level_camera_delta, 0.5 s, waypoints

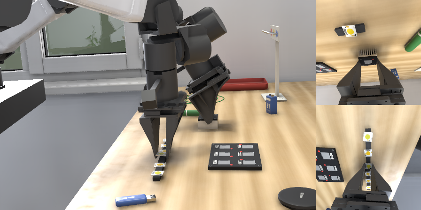R -9 242 719, 1 100 9, -97 -1 22, 19. L 101 238 938, 48 87 -9, 18 0 98, 44. Camera 262, -1 21 98, 100 7 0

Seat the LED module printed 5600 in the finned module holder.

R500464468501494500500 L461470465501497502490
